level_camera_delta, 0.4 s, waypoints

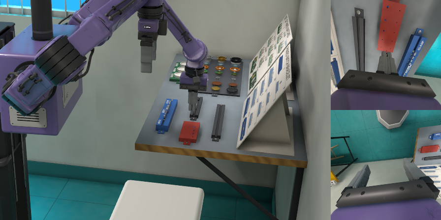R -28 476 1396, 0 100 0, 8 0 100, 94. L 125 787 1821, 0 100 0, -99 0 15, 2. Base. Camera 868, 1 40 91, 100 -3 0

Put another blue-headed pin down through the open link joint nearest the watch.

R500500500500500500500 L450497584500500501498 B500500500
